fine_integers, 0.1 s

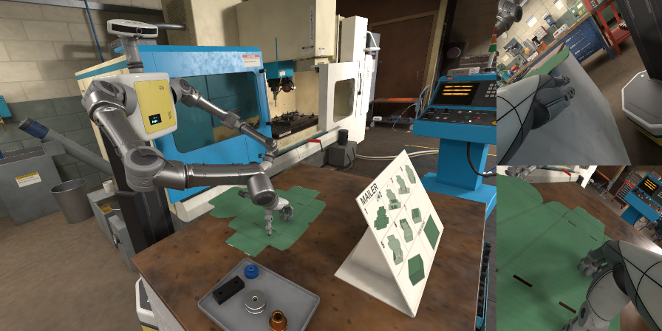R 682 -163 869, -5 4 -100, 34 94 2, 89, tips 10 -2 134, 25 104 135, 7 102 136, -11 105 131. L 469 305 787, -6 -23 -97, 27 93 -24, 38, tips 30 -104 101, 28 -151 109, 5 -165 111, -19 -156 105. Base. Camera 867 -887 1404, -33 87 -36, 94 32 -9
68161,-16263,86891,-5377,-30388,-403,8867,1002,-173,13393,2472,10433,13533,695,10194,13564,-1127,10485,13126,46943,30534,78652,-4279,-30583,3754,3784,3036,-10427,10132,2832,-15140,10917,482,-16522,11063,-1870,-15629,10496,0,0,0

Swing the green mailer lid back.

68035,-16438,85637,-5438,-30154,227,9268,1007,-240,13397,2474,10434,13484,301,11087,13752,-1131,10469,13127,46285,28443,78553,-4409,-30541,3761,3795,3027,-10424,10136,2869,-15416,10480,484,-16531,11053,-1868,-15630,10494,-1,-18,-1
